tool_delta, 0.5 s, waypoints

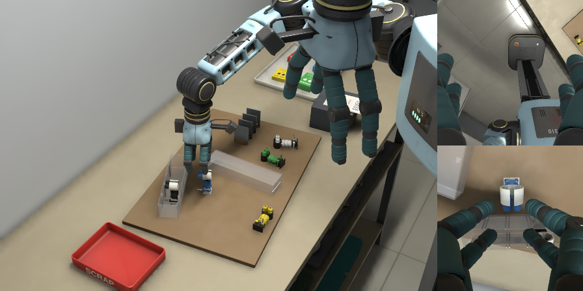R -50 938 1138, 0 100 0, -11 0 -99, 30, tips 19 -23 131, 19 23 131, -19 23 131, -19 -23 131. L 126 406 579, 0 100 0, -32 0 95, 112, tips 19 66 131, 19 -66 131, -19 -66 131, -19 66 131. Base. Camera 1040, 0 61 79, 100 0 0

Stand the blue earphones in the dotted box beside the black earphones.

R500501529500500499500t500501500i500500500m500500500r500500500 L500500500 B500500500
